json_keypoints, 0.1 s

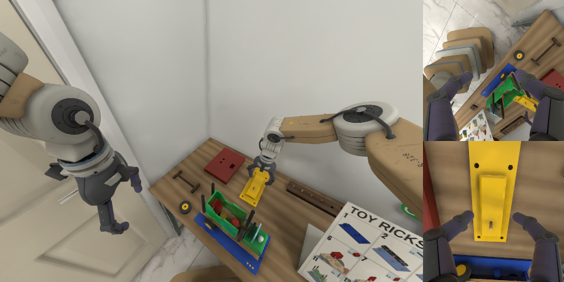R 464 -288 826, 0 0 -100, -66 -75 0, 60, tips 0 -39 146, 0 38 147. L 269 151 1096, 0 -1 -100, 100 -8 0, 65, tips 0 42 146, 0 -40 147. Base. Head -7 41. Camera 103 -11 1414, 75 -9 -66, -12 -99 0
{"right": {"points": [463.8, -287.4, 945.8, 490.5, -257.7, 825.8, 437.4, -317.9, 825.9], "thumb": [0.0, -38.7, 146.0], "index": [0.0, 38.2, 147.0]}, "left": {"points": [268.8, 151.7, 1215.9, 311.8, 147.2, 1096.1, 226.7, 154.4, 1095.7], "thumb": [0.0, 41.6, 146.2], "index": [0.0, -40.4, 146.8]}, "base": [0.0, 0.0, 0.000], "head": [-0.125, 0.715]}

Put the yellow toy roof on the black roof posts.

{"right": {"points": [464.6, -285.1, 931.4, 491.6, -255.2, 811.3, 437.8, -315.6, 811.4], "thumb": [0.0, -39.5, 146.0], "index": [0.0, 38.5, 147.0]}, "left": {"points": [268.7, 151.8, 1215.9, 311.9, 147.2, 1096.1, 226.5, 154.4, 1095.7], "thumb": [0.0, 41.7, 146.2], "index": [0.0, -40.7, 146.8]}, "head": [-0.127, 0.716]}
